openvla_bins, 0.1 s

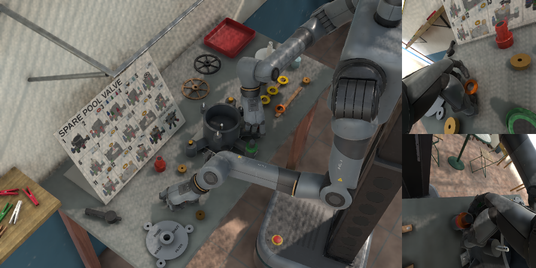R 183 -28 1704, -2 46 89, 14 88 -45, 25, tips 17 18 108, 27 75 109, 6 44 74, -13 40 66. L -68 222 1585, -1 59 81, 99 -11 9, 29, tips 17 -15 108, 27 -77 109, 6 -44 75, -13 -40 67. Camera 1407, 0 -59 -80

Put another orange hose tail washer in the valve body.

128 128 128 128 128 128 65 128 128 128 128 128 128 128 128 128 128 128 128 128 128 128 128 128 128 74 128 126 128 128 130 128 128 128 128 128 128 128
